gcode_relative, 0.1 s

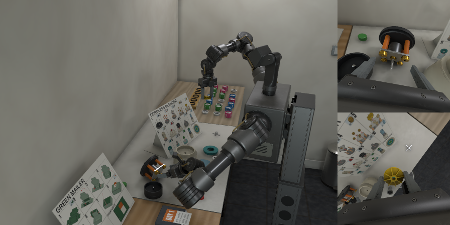R 440 -311 323, 0 0 -100, -64 -76 0, 53. L 500 207 77, 83 -22 -51, -25 -97 0, 97. Base. Camera -74 1559 1092, 35 -84 -42, -92 -38 0

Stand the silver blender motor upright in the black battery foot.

T1 G91 G1 X0.0 Y0.0 Z0.0 A0.0 B0.0 C0.0 S48.0
T2 G91 G1 X5.6 Y-0.9 Z-5.0
